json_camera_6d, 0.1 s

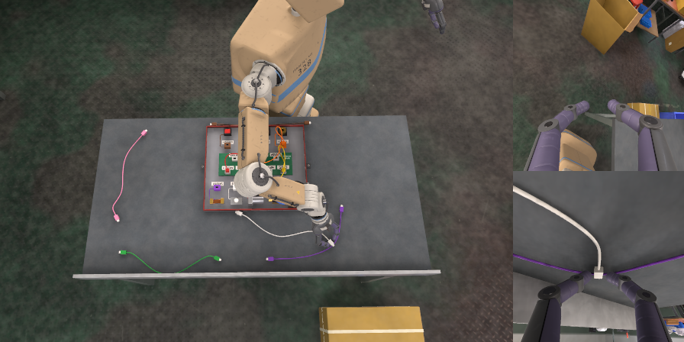R 276 261 1411, 36 66 65, 75 -63 22, 21, tips 0 -19 146, 0 19 147. L 687 -539 1417, 51 56 65, 10 72 -69, 27, tips 0 22 146, 0 -22 147. Base. Camera 1437, 0 -34 -94
{"right": {"position": [0.276, 0.261, 1.411], "rotation": [-0.556, -0.408, 0.724, 0.747, -0.627, 0.221], "gripper": 0.021, "thumb": [0.000, -0.019, 0.146], "index": [0.000, 0.019, 0.147]}, "left": {"position": [0.687, -0.539, 1.417], "rotation": [0.853, -0.421, -0.308, 0.104, 0.716, -0.690], "gripper": 0.027, "thumb": [0.000, 0.022, 0.146], "index": [0.000, -0.022, 0.147]}, "base": [0.000, 0.000, 0.000]}

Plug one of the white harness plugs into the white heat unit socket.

{"right": {"position": [0.276, 0.262, 1.415], "rotation": [-0.555, -0.407, 0.726, 0.747, -0.627, 0.219], "gripper": 0.013, "thumb": [0.000, -0.013, 0.146], "index": [0.000, 0.014, 0.147]}, "left": {"position": [0.687, -0.539, 1.417], "rotation": [0.854, -0.421, -0.307, 0.104, 0.715, -0.691], "gripper": 0.027, "thumb": [0.000, 0.022, 0.146], "index": [0.000, -0.022, 0.147]}, "base": [0.000, 0.000, 0.000]}
